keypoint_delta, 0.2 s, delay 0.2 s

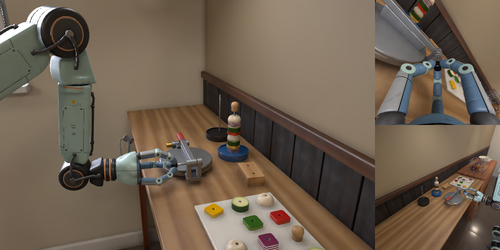R -50 388 730, 98 5 20, 20 -34 -92, 9, tips 0 -13 146, 12 7 146, -10 6 146. Base. Camera 1311, -1 35 94, 100 2 0

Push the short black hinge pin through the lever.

R504500501500502504502498496t500520488i473485480m526485480 B500500500
